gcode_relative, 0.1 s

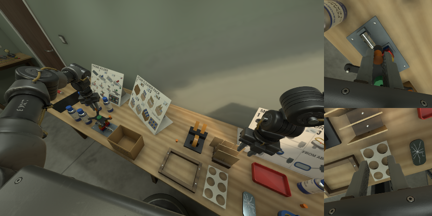R 419 -291 241, 0 0 -100, -34 -94 0, 31. L 549 621 157, -3 -1 -100, 48 -88 0, 15. Base. Camera 129 20 727, 68 17 -71, 24 -97 0

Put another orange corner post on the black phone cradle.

T2 G91 G1 X-0.4 Y-0.1 Z-1.1 A0.1 B-0.2 C0.0 S0.3
